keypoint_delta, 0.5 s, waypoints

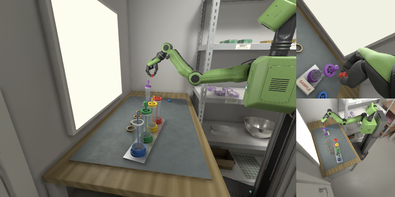R 30 156 1044, 0 96 30, -100 0 1, 12, tips 15 32 124, 23 58 125, 6 60 125, -11 43 56. Base. Camera 412, 0 32 95, 100 0 0

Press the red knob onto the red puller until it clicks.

R500500497487499500512499500t500515495i499495498m500491496r500499500 B447503449
